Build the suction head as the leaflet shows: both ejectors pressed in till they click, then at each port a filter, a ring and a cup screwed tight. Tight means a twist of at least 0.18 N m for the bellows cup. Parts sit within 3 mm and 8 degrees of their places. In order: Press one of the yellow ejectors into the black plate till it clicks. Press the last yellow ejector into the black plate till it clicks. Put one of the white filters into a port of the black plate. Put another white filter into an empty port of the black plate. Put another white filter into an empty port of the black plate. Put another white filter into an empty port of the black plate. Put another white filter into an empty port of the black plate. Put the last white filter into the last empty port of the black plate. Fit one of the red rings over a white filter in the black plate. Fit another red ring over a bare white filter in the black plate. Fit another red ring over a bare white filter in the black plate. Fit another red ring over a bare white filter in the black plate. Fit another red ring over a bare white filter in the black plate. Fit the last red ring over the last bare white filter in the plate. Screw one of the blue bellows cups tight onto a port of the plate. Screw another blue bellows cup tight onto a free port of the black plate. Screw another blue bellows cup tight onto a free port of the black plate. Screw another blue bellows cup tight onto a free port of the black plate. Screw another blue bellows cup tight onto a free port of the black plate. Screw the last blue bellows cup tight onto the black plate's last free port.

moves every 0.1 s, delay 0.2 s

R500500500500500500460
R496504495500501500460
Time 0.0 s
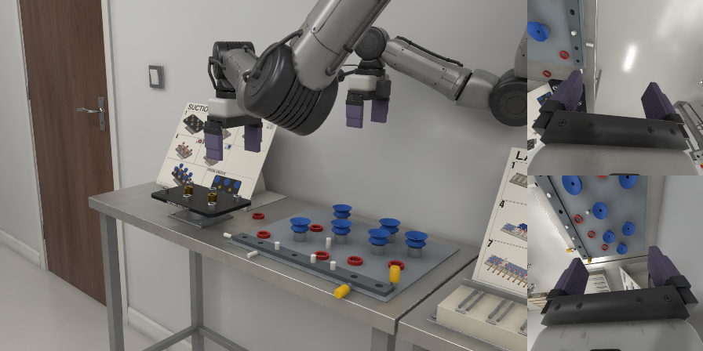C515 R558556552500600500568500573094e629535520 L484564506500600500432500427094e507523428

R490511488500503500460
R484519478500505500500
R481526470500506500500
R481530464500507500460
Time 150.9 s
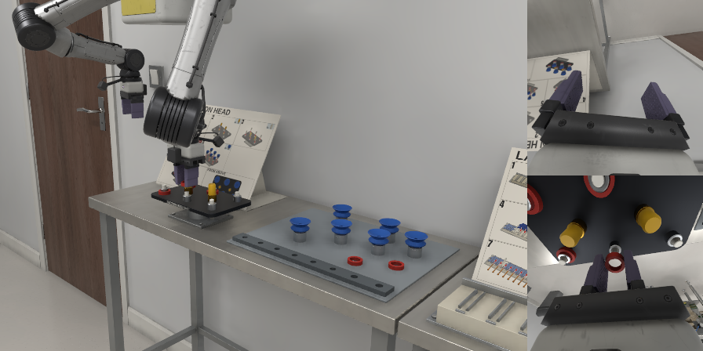C515 R448603585500600500574500432028e455545505 L389573688500600500450500586094e339502628

R500501500
hold
hold
hold
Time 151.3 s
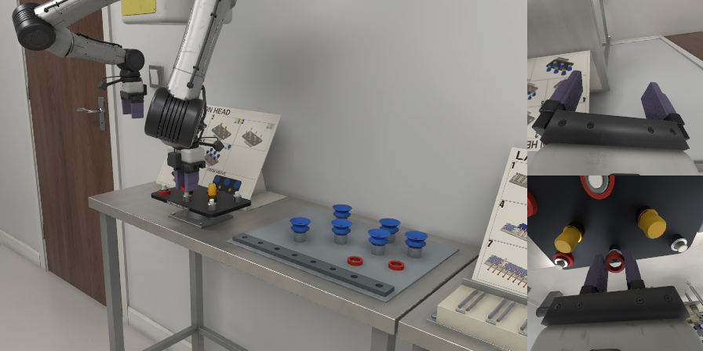C515 R448606585500600500574500432028e455545505 L389573688500600500450500586094e339502628

R500502500
R500505500
R500506500
R499506500
R499506499
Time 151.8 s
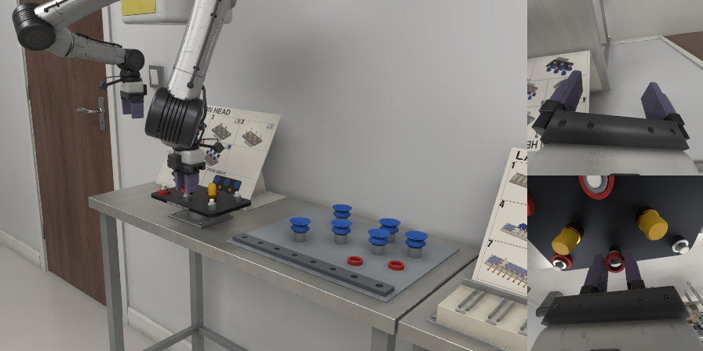C515 R448607585500600500574500432028e455545505 L389573688500600500450500586094e339502628

R500506499
R500504500
R499503501
R499501501500500500496
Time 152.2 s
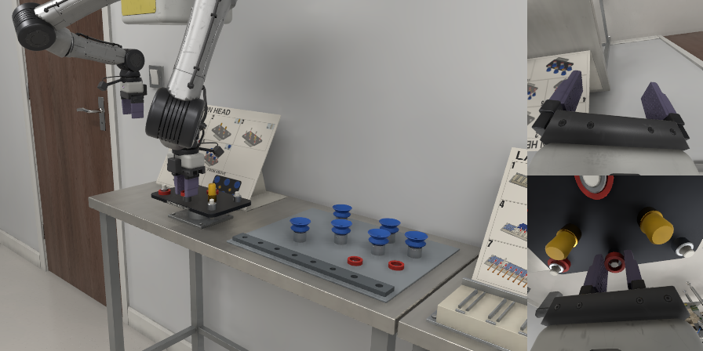C515 R448609584500600500574500432029e455545505 L389573688500600500450500586094e339502628

R499501499500500500507
R500501499
R501501499
hold
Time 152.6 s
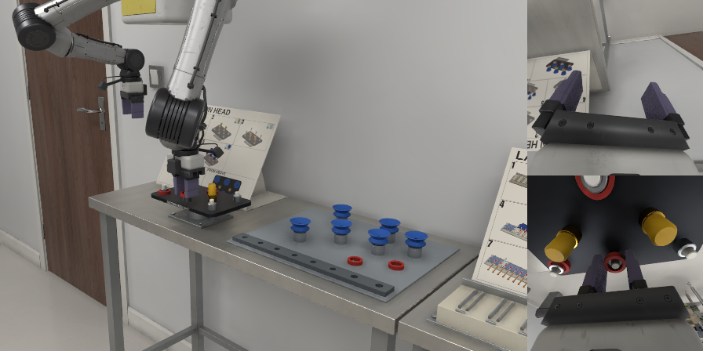C515 R447610585500600500574500432031e455545505 L389573688500600500450500586094e339502628

R501501501
R501503501500500500504
R500505501
R500506500
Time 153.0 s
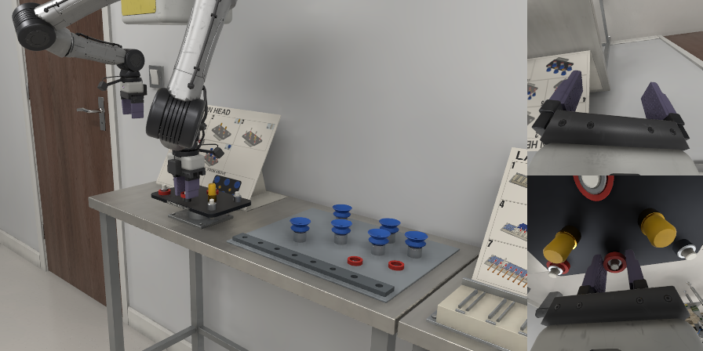C515 R448610585500600500574500432032e455545505 L389573688500600500450500586094e339502628

R500505500
R500505499500500500515
R499504499
hold
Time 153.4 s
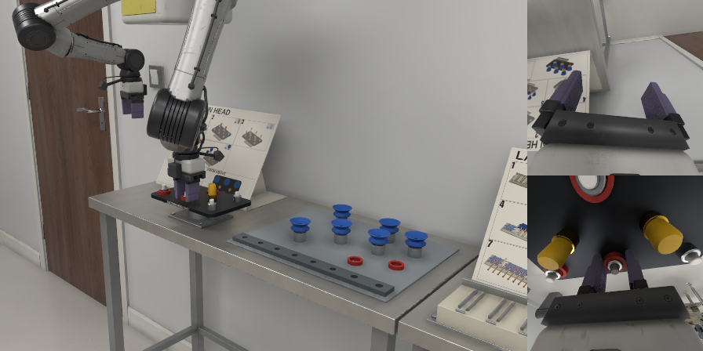C515 R448613585500600500574500432032e456546506 L389573688500600500450500586094e339502628

R500501500
hold
hold
hold
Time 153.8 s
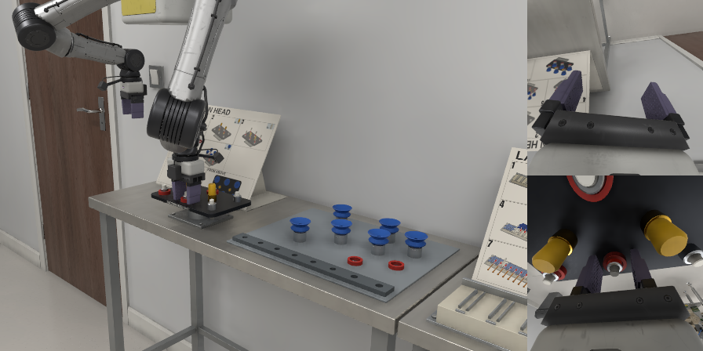C515 R447614584500600500574500432047e456546506 L389573688500600500450500586094e339502628

hold
R500487500
R502474499
R509464494e504496487
R518462488e510495483
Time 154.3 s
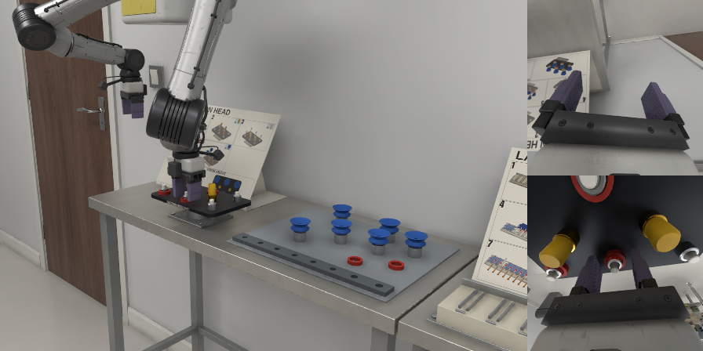C515 R448610585500600500574500432047e455545506 L389573688500600500450500586094e339502628

R531472481e518495478
R540487475e525494474
R545500472e531493473
R546507472
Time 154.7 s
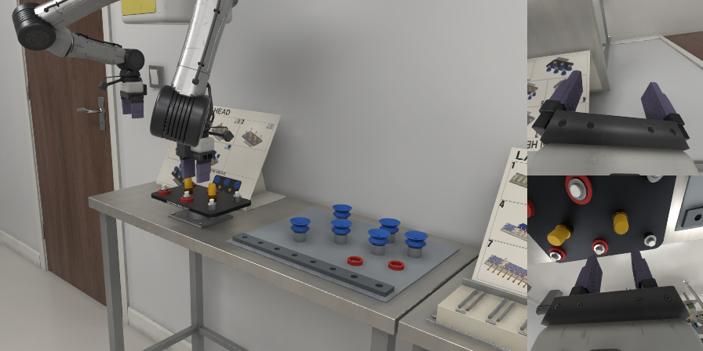C515 R457597579500600500574501432047e459543499 L389573688500600500450500586094e339502629

R545510472
R545510472
R545510472
R545510473
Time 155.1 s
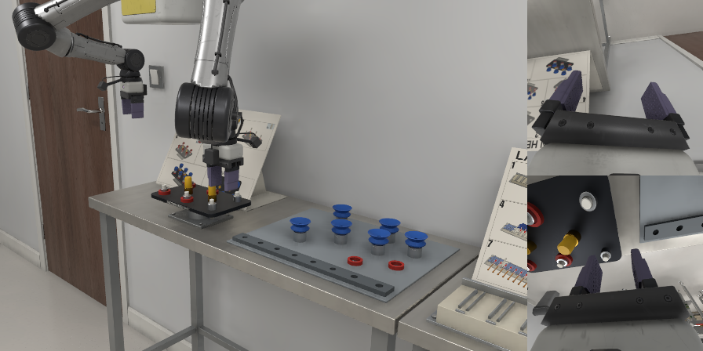C515 R475600566500600500574500432047e472540487 L389573688500600500450500586094e339502628

R545509473
R545509473
R545510472
R545510472e531481485
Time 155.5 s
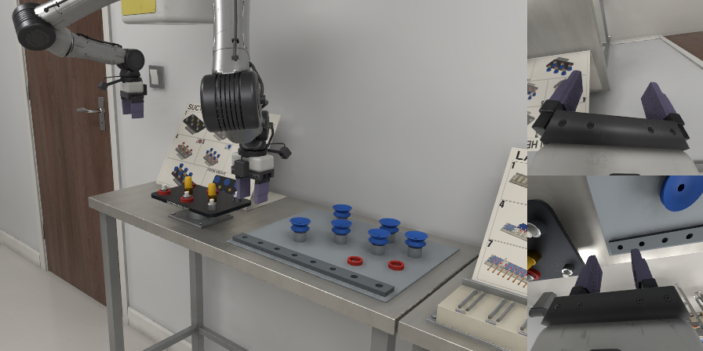C515 R494604554500600500574500432047e484534478 L389573688500600500450500586094e339502628

R545509472
R545509472
R544510472
R544510472
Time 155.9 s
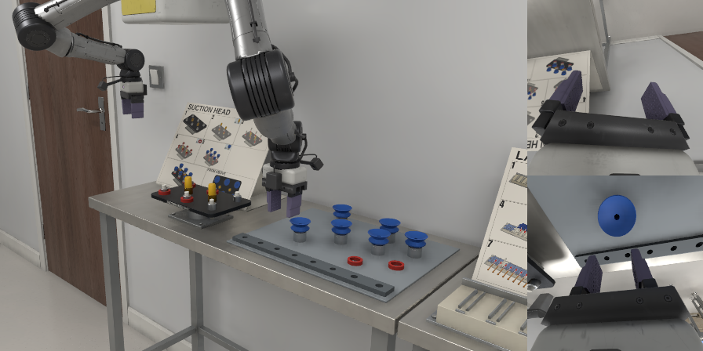C515 R513608542500600500574500432047e497526471 L389573688500600500450500586094e339502628

R545509473
R545509473
R543509474
R540509475
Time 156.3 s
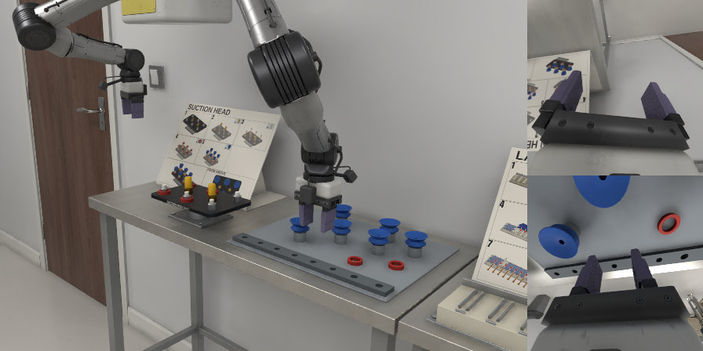C515 R532612530500600500574500432047e506519468 L389573688500600500450500586094e339502628

R532507480
R523504486
R513503492
R507502495
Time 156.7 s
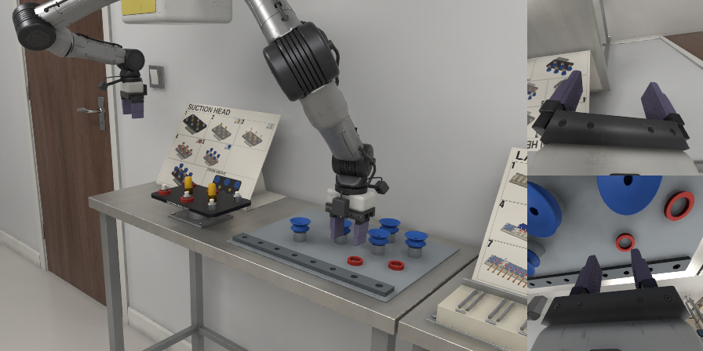C515 R547615520500600500574500432047e513516468 L389573688500600500450500586094e339502628

R503501498
R501500499
hold
hold
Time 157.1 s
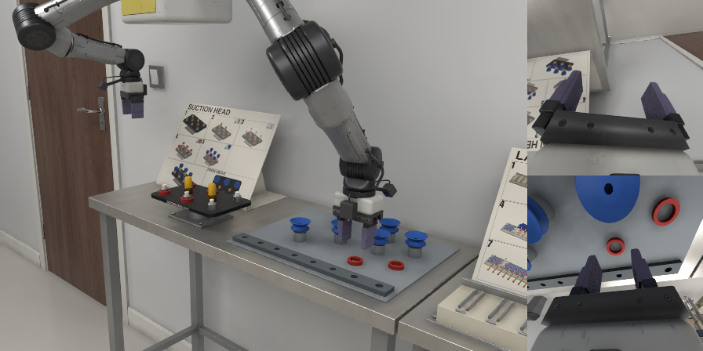C515 R550616519500600500574500432047e514516468 L389573688500600500450500586094e339502628

R500512500
R500523499
R499525500
R500520500500500500481
R501513500
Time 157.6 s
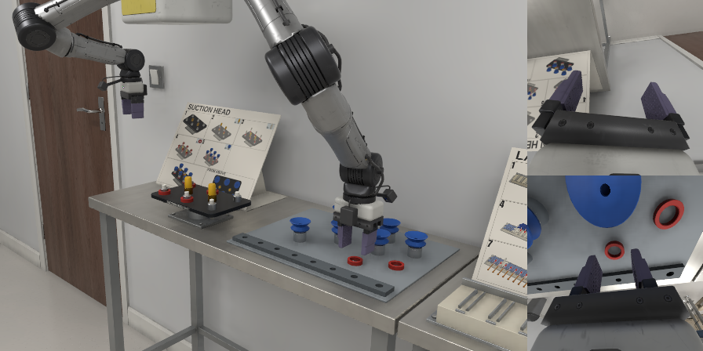C515 R550621518500600500574500432047e514519471 L389573688500600500450500586094e339502628

R500508500
hold
hold
hold
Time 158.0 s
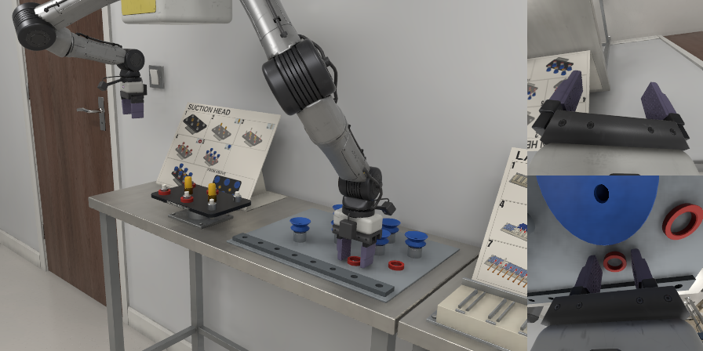C515 R550627518500600500574500432047e513523474 L389573688500600500450500586094e339502628

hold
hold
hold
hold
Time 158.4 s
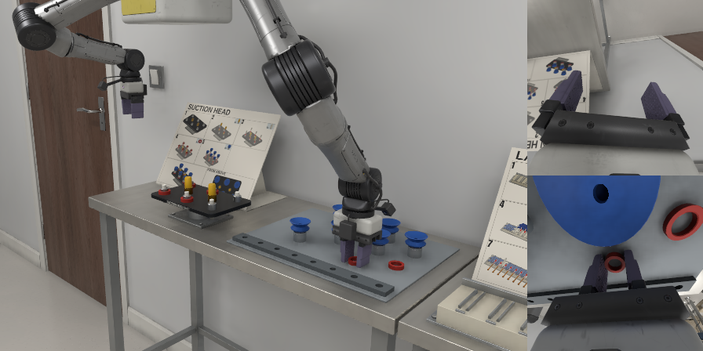C515 R550627518500600500574500432029e513523474 L389573688500600500450500586094e339502628

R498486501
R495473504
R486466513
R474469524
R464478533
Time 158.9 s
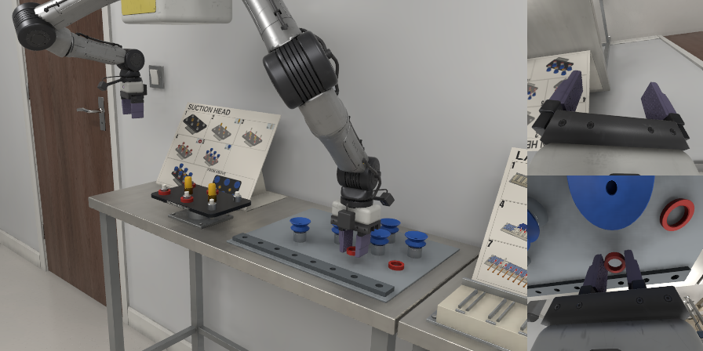C515 R548620519500600500574500432030e513520471 L389573688500600500450500586094e339502629

R460487537500500500497
R458492540
R458492540
R459492538
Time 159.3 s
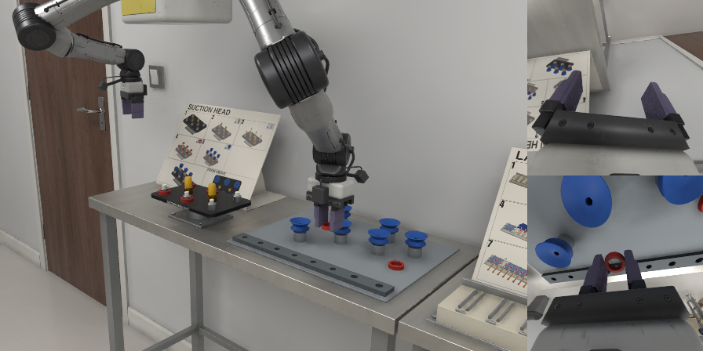C515 R534611534500600500574500432029e509520469 L389573688500600500450500586094e339502628

R459492538
R459492539
R458492539
R459492539
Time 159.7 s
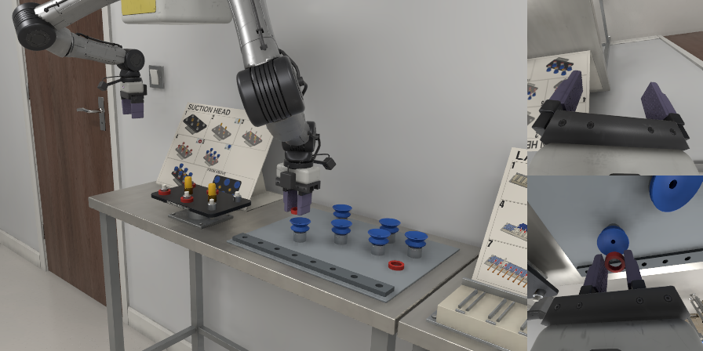C515 R517608550500600500574500432029e501529476 L389573688500600500450500586094e339502628

R459492538
R459492538
R459492538
R460492538
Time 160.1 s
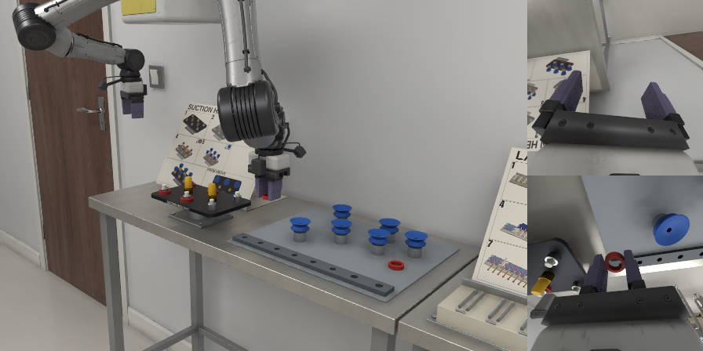C515 R500604567500600500574500432029e491539486 L389573688500600500450500586094e339502628

R463494535e479516531
R473502525
R484509515
R493510507
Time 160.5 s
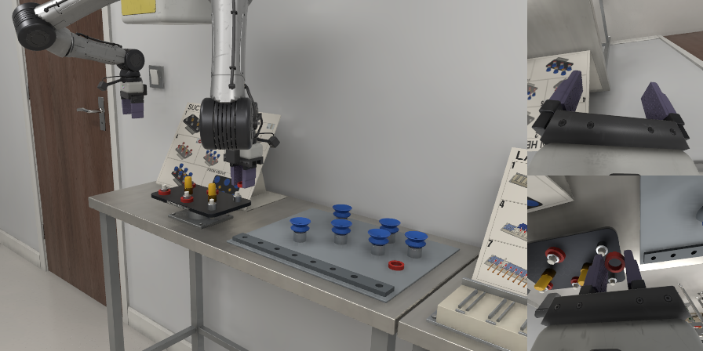C515 R484602583500600500574500432029e481547500 L389573688500600500450500586094e339502628

R498507503
R500504500
hold
hold
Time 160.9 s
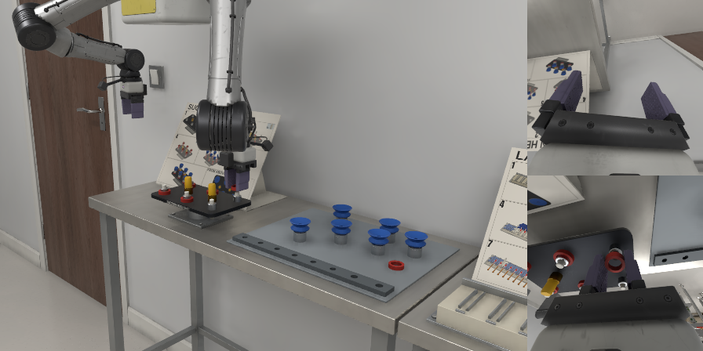C515 R481605585500600500574500432029e478549504 L389573688500600500450500586094e339502628

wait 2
R500502500
R500505500
R500506500
R501506499
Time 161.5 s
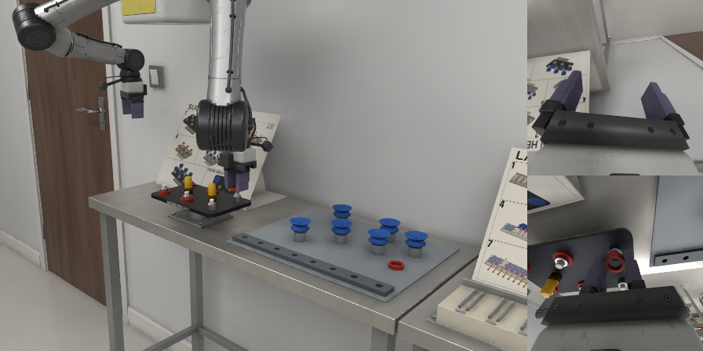C515 R481606585500600500574500432029e478549504 L389573688500600500450500586094e339502628

R501506500
R500506500
R499504500
R499503500
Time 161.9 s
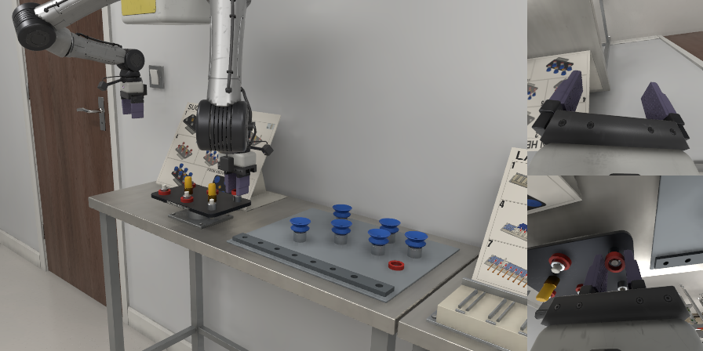C515 R481608585500600500574500432029e478549505 L389573688500600500450500586094e339502628

hold
R500501500
R500501499500500500506
R501501499
